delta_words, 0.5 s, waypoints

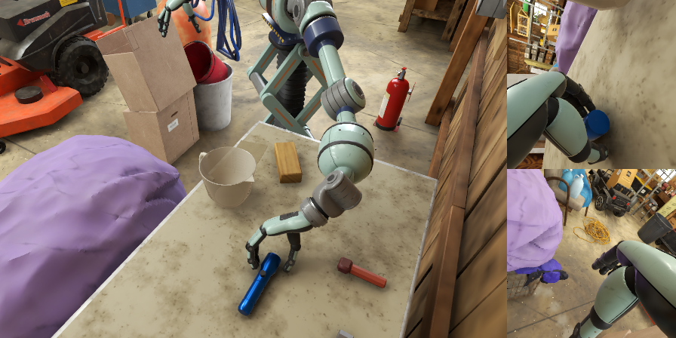R -245 444 1153, 0 100 0, -96 0 -27, 96, tips 15 -12 123, 21 106 124, 4 106 125, -13 107 122. L 42 649 389, -19 84 -52, 97 9 -21, 51, tips 15 -14 124, 21 -80 125, 4 -80 125, -12 -81 122. Camera 669, 0 69 73, 100 0 0

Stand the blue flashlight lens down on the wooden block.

R right 0 L right 0 close 25t500486500i500514500m500514500r500514500
